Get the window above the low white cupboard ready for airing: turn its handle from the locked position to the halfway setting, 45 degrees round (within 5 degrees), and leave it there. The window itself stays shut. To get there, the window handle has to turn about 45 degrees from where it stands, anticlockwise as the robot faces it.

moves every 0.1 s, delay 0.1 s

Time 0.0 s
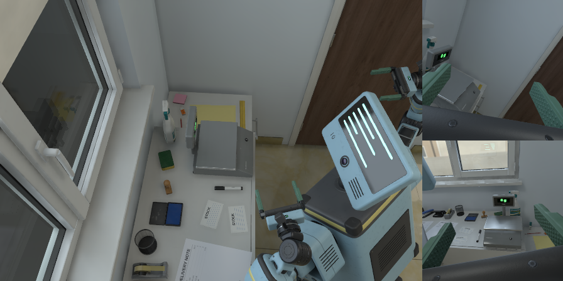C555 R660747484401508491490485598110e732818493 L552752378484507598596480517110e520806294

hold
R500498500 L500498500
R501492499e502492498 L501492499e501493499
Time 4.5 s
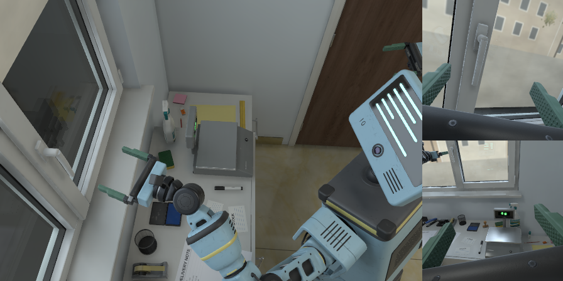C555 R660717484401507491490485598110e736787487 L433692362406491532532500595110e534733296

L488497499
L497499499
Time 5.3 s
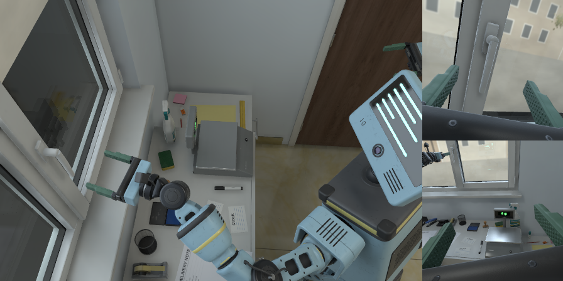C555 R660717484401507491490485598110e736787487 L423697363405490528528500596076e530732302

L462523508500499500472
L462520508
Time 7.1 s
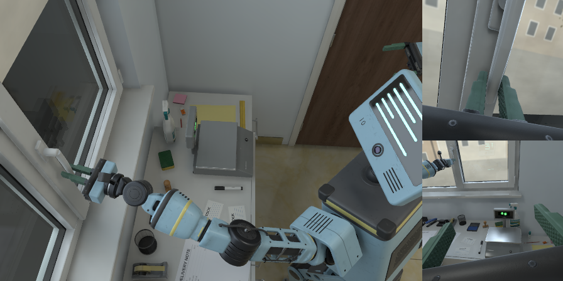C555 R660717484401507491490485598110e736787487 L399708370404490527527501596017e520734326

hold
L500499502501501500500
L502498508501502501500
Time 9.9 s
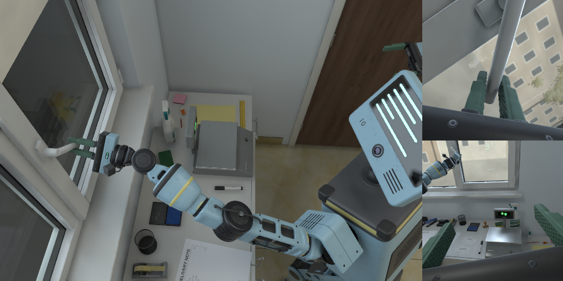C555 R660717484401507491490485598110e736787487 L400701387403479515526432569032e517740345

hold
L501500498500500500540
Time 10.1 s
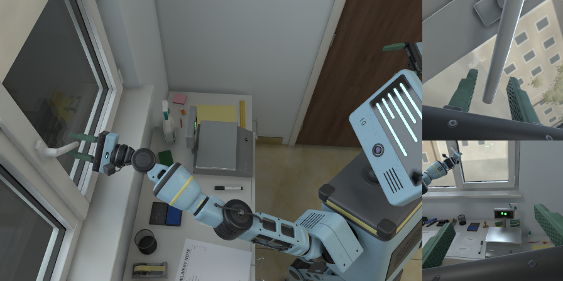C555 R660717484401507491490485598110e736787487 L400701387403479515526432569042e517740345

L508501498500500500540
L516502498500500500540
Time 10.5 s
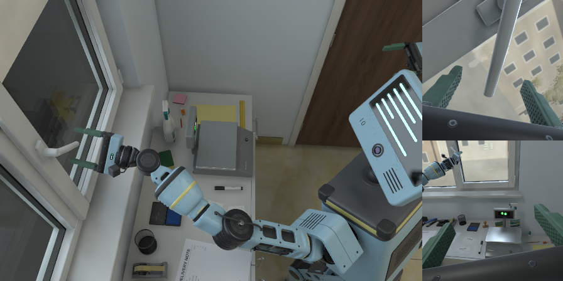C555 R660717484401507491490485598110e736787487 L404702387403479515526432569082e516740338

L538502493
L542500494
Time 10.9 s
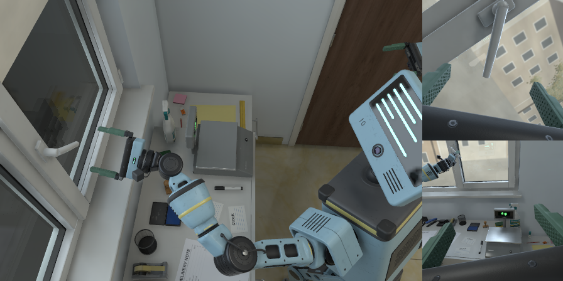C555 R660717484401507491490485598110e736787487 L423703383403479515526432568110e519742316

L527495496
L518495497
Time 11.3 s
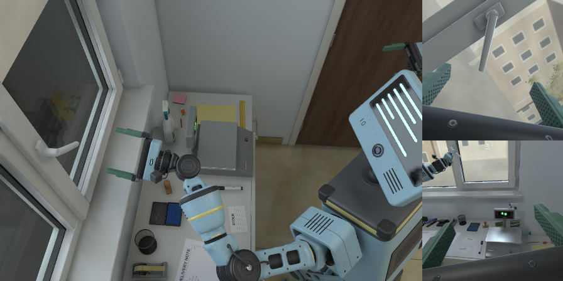C555 R660717484401507491490485598110e736787487 L431701382403479515525432568110e520743312

L500499500
hold
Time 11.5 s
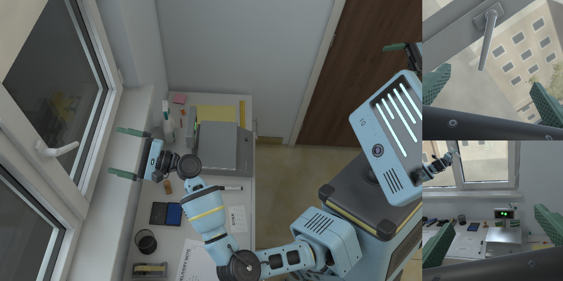C555 R660717484401507491490485598110e736787487 L432701382403479515525432569110e520743311

hold
hold
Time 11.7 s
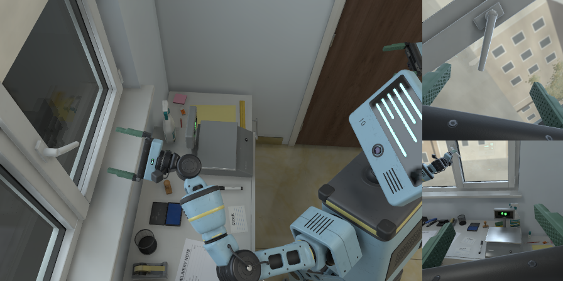C555 R660717484401507491490485598110e736787487 L432701382403479515525432569110e520743311

hold
hold
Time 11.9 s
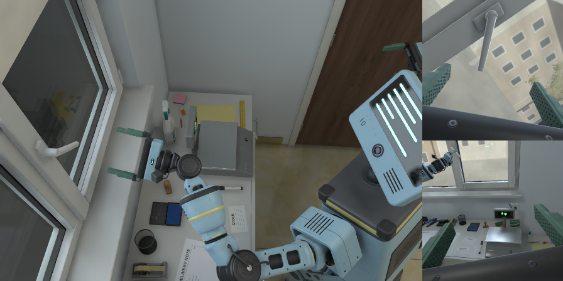C555 R660717484401507491490485598110e736787487 L432701382403479515525432569110e520743311

hold
hold
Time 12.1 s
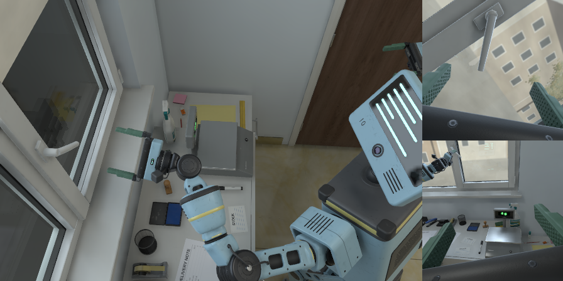C555 R660717484401507491490485598110e736787487 L432701382403479515525432569110e520743311

done
